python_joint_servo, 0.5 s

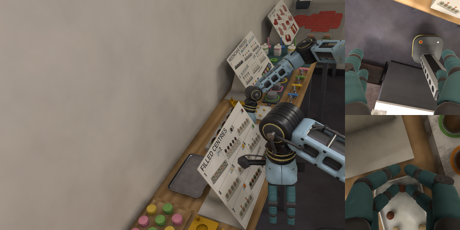R joints 67 58 -96 87 -81 39 -129, 529 -239 879, 26 42 -87, 85 -53 -1, 4, tips 19 -10 130, 19 10 130, -19 12 131, -19 -13 131. L joints 152 75 -128 106 110 -108 119, 394 380 1225, 0 0 -100, 0 -100 0, 112, tips 19 66 131, 19 -66 131, -19 -66 131, -19 66 131. Torso joints 785. Base. Camera 427 865 1823, 30 -77 -56, -95 -23 -19
right.servo_j([1.174, 1.017, -1.668, 1.523, -1.422, 0.687, -2.243])
right.gripper.move(0.004)
right.move_thumb(0.019, -0.010, 0.130)
right.move_index(0.019, 0.010, 0.130)
right.move_middle(-0.019, 0.012, 0.131)
right.move_ring(-0.019, -0.013, 0.131)
left.servo_j([2.654, 1.318, -2.237, 1.857, 1.914, -1.880, 2.078])
left.gripper.move(0.112)
left.move_thumb(0.019, 0.066, 0.131)
left.move_index(0.019, -0.066, 0.131)
left.move_middle(-0.019, -0.066, 0.131)
left.move_ring(-0.019, 0.066, 0.131)
torso.move(0.785)
base.move(0.000, 0.000, 0.000)

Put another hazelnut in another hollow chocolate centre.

right.servo_j([1.173, 1.016, -1.668, 1.521, -1.420, 0.686, -2.245])
right.gripper.move(0.008)
right.move_thumb(0.019, -0.012, 0.131)
right.move_index(0.019, 0.012, 0.131)
right.move_ring(-0.019, -0.011, 0.131)
left.servo_j([2.653, 1.317, -2.237, 1.856, 1.915, -1.879, 2.078])
